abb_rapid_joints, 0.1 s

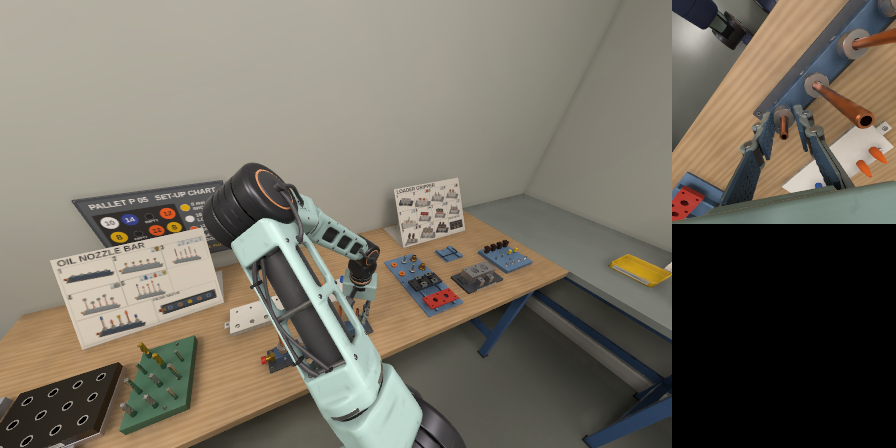R joints -29 47 -59 126 62 45 141, 393 -130 76, 0 0 -100, 55 83 0, 30. Torso joints 403. Base. Camera 2 102 739, 77 -31 -55, -37 -93 0
MoveAbsJ [-29.0,46.9,-58.8,125.7,62.0,45.1,141.1], vmax, fine, tool0;
g_MoveTo 29.9;
Set_torso [403.3];
Set_base [0.0,0.0,0.0];

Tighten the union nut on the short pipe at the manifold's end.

MoveAbsJ [-28.9,47.0,-58.7,125.6,62.2,45.0,141.4], vmax, fine, tool0;
g_MoveTo 0.4;
Set_base [-0.1,-0.2,0.0];
